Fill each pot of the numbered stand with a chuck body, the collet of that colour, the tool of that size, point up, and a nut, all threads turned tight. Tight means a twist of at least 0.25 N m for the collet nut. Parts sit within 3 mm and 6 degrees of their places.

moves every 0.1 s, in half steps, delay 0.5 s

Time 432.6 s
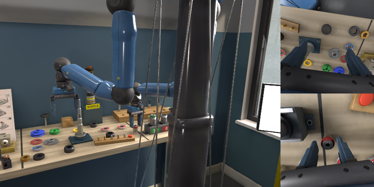C513 R495627567500600500419500441047e565552532 L411587506500600500409500458094e482554479

hold
hold
hold
hold
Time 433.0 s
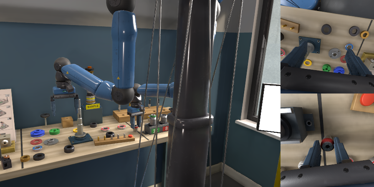C513 R495628567500600500419500441032e565552532 L411587505500600500409500458094e482554479

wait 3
R500470500
R502442501
R510430508500502500500
R522428515500504500500
R544430531500506500500
R567436541500508498500
R584448542500508498500
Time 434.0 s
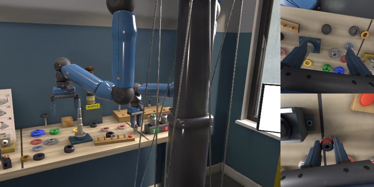C513 R495625567500600500419500441032e565553532 L411587506500600500409500458094e482554479

R595462535502508500500
R604474520502508500500
R607484507500508498500
R596492496500506498500
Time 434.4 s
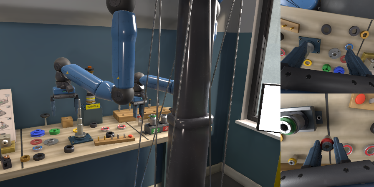C513 R500610571499600500418500443032e570553531 L411587505500600500409500458094e482554479

R581500487501506498500
R555504489
R529506493500502500500
R512504497
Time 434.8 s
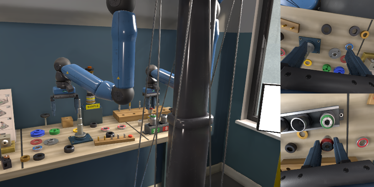C513 R520601579499600500414499449032e579554525 L411587506500600500409500458094e482554479

hold
hold
hold
hold
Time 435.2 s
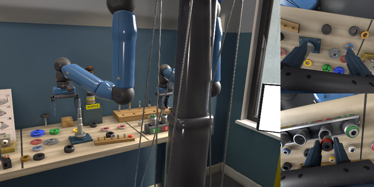C513 R538600577500600500412500452032e587552515 L411587505500600500409500458094e482554479

hold
R500510500
R500522500
R500534500
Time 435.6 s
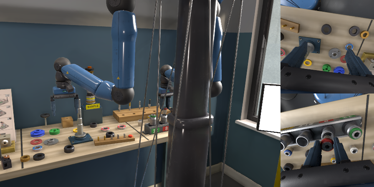C513 R539601577500600500412500453032e587552513 L411587506500600500409500458094e482554479

R500540500
R500530500
R500514500500500500512
hold
hold
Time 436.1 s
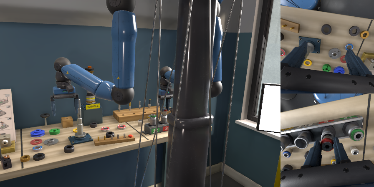C513 R539604577500600500412500453032e587552513 L411587506500600500409500458094e482554479

hold
R502500500
hold
R500496500
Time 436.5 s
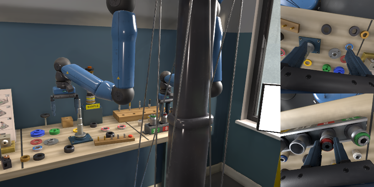C513 R539610577500600500412500453032e587552513 L411587505500600500409500458094e482554479

R500482500
R496468501500500500503
R481472507
R460486514
R438498523
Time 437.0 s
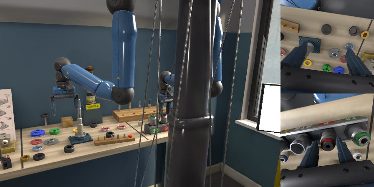C513 R539610577500600500412500453044e587552513 L411587506500600500409500458094e482554479

R421504531
R415512533
R415522533
R421532531
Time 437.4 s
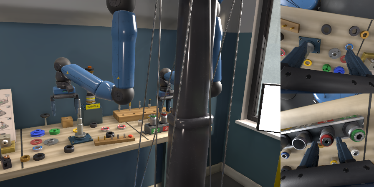C513 R538605577500600500412500453044e587552514 L411587505500600500409500458094e482554479

R426540528
R443546520
R461548516
R478542509
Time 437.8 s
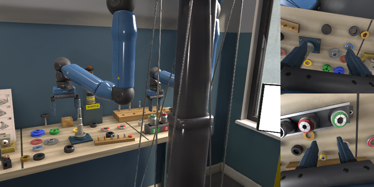C513 R522606583500600500412500453047e577554526 L411587506500600500409500458094e482554479

R491532504
R498516500
hold
hold
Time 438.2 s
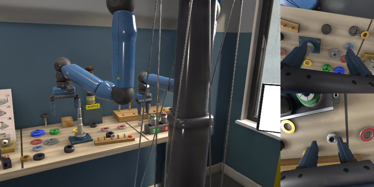C513 R506615589501600500412500453047e565552537 L411587506500600500409500458094e482554479

R501514498
R501528496
R501526496
R500516500500500500460
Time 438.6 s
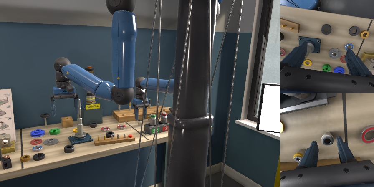C513 R502622591500600500412500453047e562551539 L411587506500600500409500458094e482554479

R500510500500500500460
R500504500500500500460
R502500500500500500462
hold
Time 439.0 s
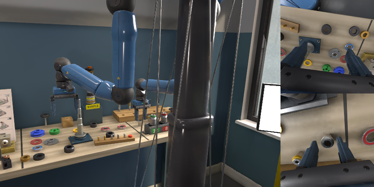C513 R503625590500600500412500453047e562551539 L411587505500600500409500458094e482554479

R500500500
hold
hold
hold
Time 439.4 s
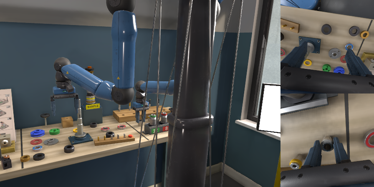C513 R503628590500600500412500453031e562551539 L411587506500600500409500458094e482554479

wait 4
R500474500
R502446500
R510434500
R524434498
R548436495
R572440493
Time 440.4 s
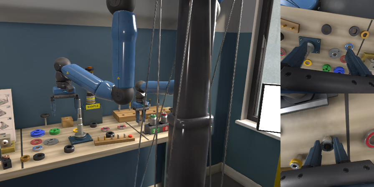C513 R503628590500600500412500453031e562551539 L411587506500600500409500458094e482554479

R587450494
R593462492
R597472491
R599478493
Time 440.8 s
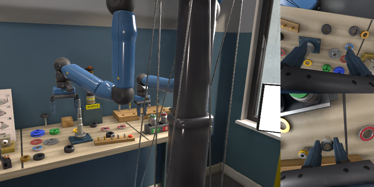C513 R505614590500600500412500453031e565552537 L411587506500600500409500458094e482554479

R599486493
R599492493
R591498493
R577502494
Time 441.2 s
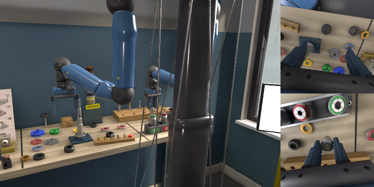C513 R523603588499600500412499453031e575554528 L411587506500600500409500458094e482554479

R552506496
R528506497
R510504500
hold
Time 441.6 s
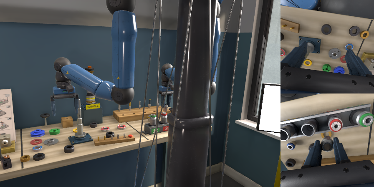C513 R545600587499600500412499453031e582553517 L411587506500600500409500458094e482554479

hold
hold
R500510500
R500522502
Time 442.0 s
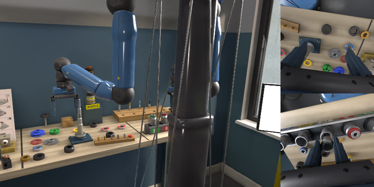C513 R557601586500600500412500453031e583552511 L411587505500600500409500458094e482554479

R502534501
R500540500
R500530500
R500514500500500500513
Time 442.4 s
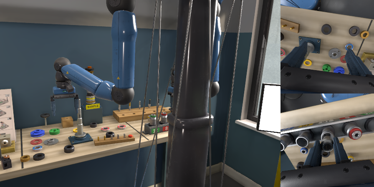C513 R557601586500600500412500453031e583552511 L411587506500600500409500458094e482554479

hold
R502500501502500500500
hold
hold
